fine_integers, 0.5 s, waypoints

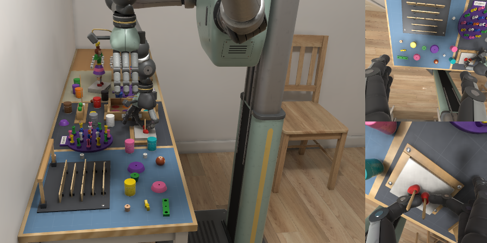R 330 -21 33, 1 6 -100, 64 -77 -4, 10, tips 0 -16 128, 23 88 140, 0 12 131, -23 88 140. L 403 272 338, 0 0 -100, 0 -100 0, 126, tips 0 76 145, 23 -74 147, 0 -74 147, -23 -74 147. Base. Camera 421 1310 723, -16 -88 -44, -99 15 5
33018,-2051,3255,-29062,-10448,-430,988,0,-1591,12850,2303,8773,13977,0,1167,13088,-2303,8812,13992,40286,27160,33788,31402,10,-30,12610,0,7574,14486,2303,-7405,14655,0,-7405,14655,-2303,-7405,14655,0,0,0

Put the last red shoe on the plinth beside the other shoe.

33011,-2074,3185,-29113,-10324,-415,1140,0,-1697,12852,2303,8734,14007,0,1263,13089,-2303,8794,14055,40309,27145,33787,31395,11,-33,12610,0,7574,14486,2303,-7405,14655,0,-7405,14655,-2303,-7405,14655,4,10,4
